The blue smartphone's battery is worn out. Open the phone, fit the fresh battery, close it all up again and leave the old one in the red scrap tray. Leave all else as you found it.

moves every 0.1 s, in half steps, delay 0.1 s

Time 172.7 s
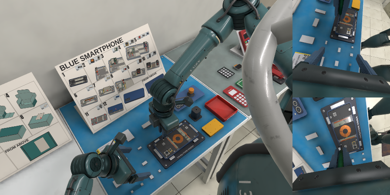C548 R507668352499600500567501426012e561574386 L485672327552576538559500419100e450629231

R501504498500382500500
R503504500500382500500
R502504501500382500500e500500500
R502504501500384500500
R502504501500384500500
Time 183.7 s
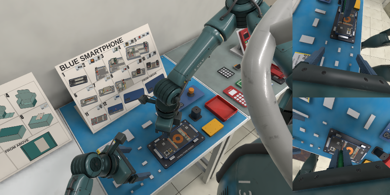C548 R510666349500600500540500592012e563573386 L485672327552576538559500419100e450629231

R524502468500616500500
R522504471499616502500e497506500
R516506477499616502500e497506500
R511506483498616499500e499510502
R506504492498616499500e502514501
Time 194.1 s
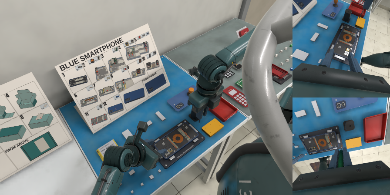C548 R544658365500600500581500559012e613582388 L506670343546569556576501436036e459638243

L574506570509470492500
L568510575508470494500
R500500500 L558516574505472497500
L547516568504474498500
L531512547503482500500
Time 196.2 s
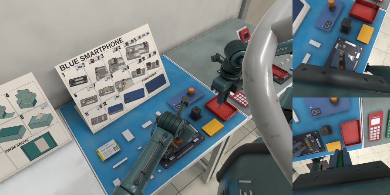C548 R564657378500600500581500559012e638590374 L524673358522587543570516431012e472634271

L482502472475532533500
L483502473473534535500
L482506472473534535500
L482506472475532533500
L482506472475532533500
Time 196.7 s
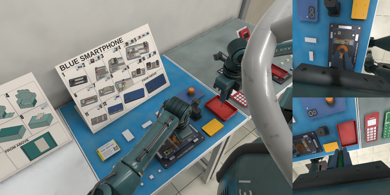C548 R565657379500600500581500559012e639590374 L519674351505598519544515411012e472625279

L481506473475532533500
L481506473475534533500
L482506477476532532500
L487512484481522523500
L494516492488512514500
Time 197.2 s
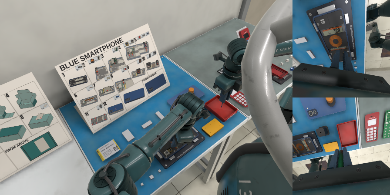C548 R565657379500600500581500559012e639590374 L515675345478598500513503401012e477618287

L497512497
hold
hold
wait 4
L500504500
L500506500
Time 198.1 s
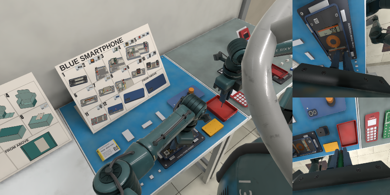C548 R565657379500600500581500559012e639590374 L514677344474597497510500401012e480617289

L500508500
L500506500
L501506498
hold
L500502500
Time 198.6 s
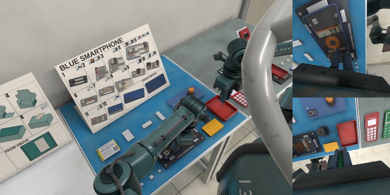C548 R565657379500600500581500559012e639590374 L514679344474597497510500401012e480618289

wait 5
L500502500
hold
hold
L500502500500500500496
hold
hold
hold
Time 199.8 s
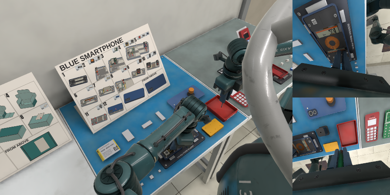C548 R565657379500600500581500559012e639590374 L514679344474597497510500401006e480618289

hold
hold
hold
L499502502500500500503
L499502502500500500503
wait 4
L498502499500500500503
L498502499500500500503
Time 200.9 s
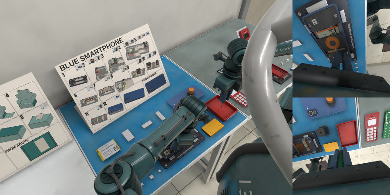C548 R565657379500600500581500559012e639590374 L514679344474597497510500401008e480618289

L498502499500500500495
hold
hold
hold
L500502500
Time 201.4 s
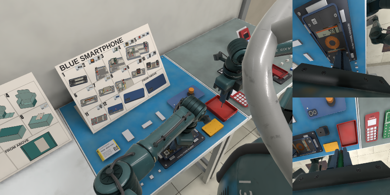C548 R565657379500600500581500559012e639590374 L514679344474597497510500401003e480618289

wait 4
L500500500
L500498500
L500494500
L500492500501500498500
L500488500504498493500
L497484500507494482500
L494488500509490474500
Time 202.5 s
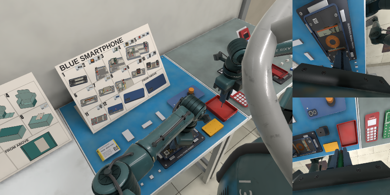C548 R565657379500600500581500559012e639590374 L514677344476597498511501401003e478618288

L493496499510488469500
L493498499511488468500
L491498498513488469500
L490498499513488469500
R498500499 L492498501511488468500
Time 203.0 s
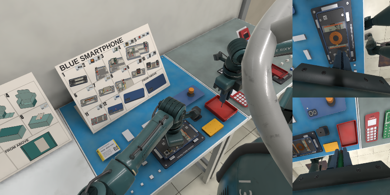C548 R565657379500600500581500559012e639590374 L512675344505600508523507403003e467624275

R482498490 L492498501511488468500
R463496479 L492498501513488466500
R436494462 L493498499513488466500
R413494448 L492498501513488469500
R403494442e378456562 L492498501513488469500
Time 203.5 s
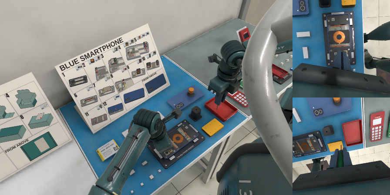C548 R558657375500600500581500559012e631587380 L510675344530593519535508407003e462629265

R403496442e370460550 L490498499511488468500
R401496443e361466535 L491498498513488466500
R403500442e364476522 L493500499513488469500
R400502442e365484509 L494500500513488469500
R401506441e369492497 L494500500511488468500
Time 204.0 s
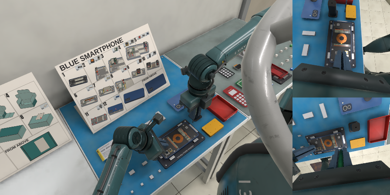C548 R529656358501600500581499559012e588577392 L508674344554576535548506412003e462638250

R405510442e374500486 L494502500511488468500
R414512447e392504480 L496502499513490469500
R438510461 L496502499512490473500
R464506478 L497504500507492480500
R486502491 L500500503503496490500
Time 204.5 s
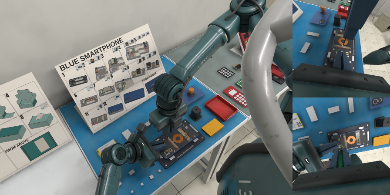C548 R508659345501600500581499559012e564578388 L506675344568556548557501418003e466645242

L502502501
hold
hold
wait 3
R499502502
R496506502
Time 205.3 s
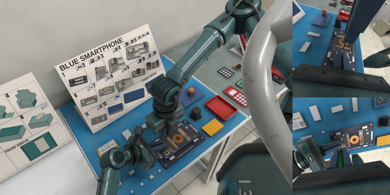C548 R508659344500600500581500559012e563578388 L506675344569553549558500419003e466645242

R496508502
R497508500
R500506500
R500506500
hold
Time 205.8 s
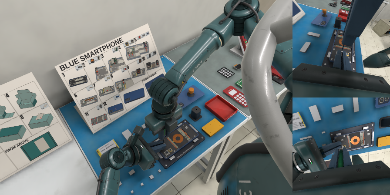C548 R507660344500600500581500559012e562579387 L506675344569553549558500419003e466645242

hold
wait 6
R501502498
hold
R503504500
R500504500
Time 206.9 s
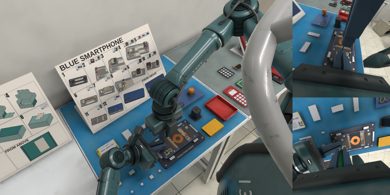C548 R507661344500600500581500559012e562580387 L506675344569553549558500419003e466645242

R500504500
hold
R500502500
hold
R500502500
R499504502
